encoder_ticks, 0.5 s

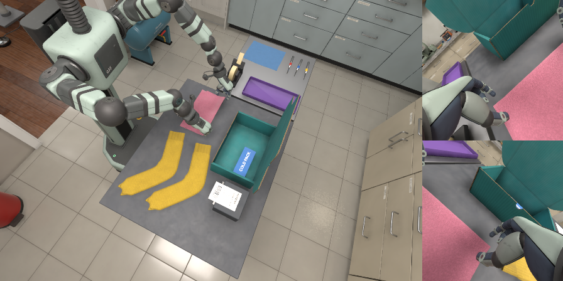R joints 107 18 61 88 50 11 -12, 583 -59 40, -9 19 -98, 99 -8 -11, 25, tips 13 14 105, 13 65 106, 6 37 62, -8 34 56. L joints 125 -2 -7 90 -17 -4 5, 601 165 39, -12 -16 -98, -99 9 10, 25, tips 13 -13 105, 13 -65 106, 5 -36 62, -8 -33 56. Torso joints 714. Base. Camera 748 -533 929, -11 43 -89, 94 35 5
3261,2257,2741,3052,2614,2178,1917,25,13,14,105,13,65,106,6,37,62,-8,34,56,3471,2021,1974,3067,1851,2003,2100,25,13,-13,105,13,-65,106,5,-36,62,-8,-33,56,714,0,0,2048

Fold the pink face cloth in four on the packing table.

3299,2318,2732,3054,2486,2052,1592,23,13,15,105,13,64,106,5,37,62,-8,34,56,3522,1998,1979,3099,1703,1969,1877,23,13,-15,105,13,-64,105,5,-36,62,-8,-34,56,713,0,0,2048
